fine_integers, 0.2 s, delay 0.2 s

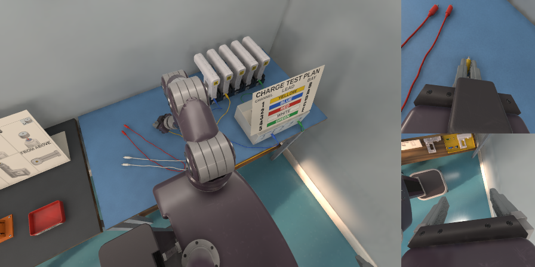R 302 -166 452, 32 29 -90, 95 -11 30, 94. L -11 630 20, -47 57 -67, 78 63 -1, 10. Base. Head 63 63. Camera -32 59 932, 21 40 -89, 89 -45 0
30198,-16579,45216,22241,20925,6986,9400,-1149,62955,2013,-10152,-21192,-4373,1025,0,0,0,11001,10987

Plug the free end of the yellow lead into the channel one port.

30193,-16592,45219,22238,20924,6987,9400,384,61316,6955,-10349,-21050,-4479,24,-1,16,5,10998,10987
